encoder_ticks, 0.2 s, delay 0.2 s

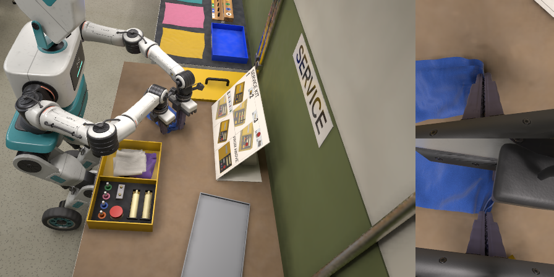R joints 104 35 -105 101 -82 71 -159, 487 -107 24, 11 15 -98, 68 -74 -4, 2. L joints 95 -12 -100 37 -75 85 90, 558 -71 18, -2 -6 -100, 67 -74 4, 3. Torso joints 238. Base. Camera 494 -1046 1131, 13 63 -77, 99 -4 13
3229,2447,855,3192,1119,2852,242,2,3132,1907,906,2464,1199,3019,3070,3,238,0,0,2048

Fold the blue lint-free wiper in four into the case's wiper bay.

3234,2452,847,3186,1099,2858,239,0,3132,1908,906,2465,1199,3019,3070,6,238,0,0,2048
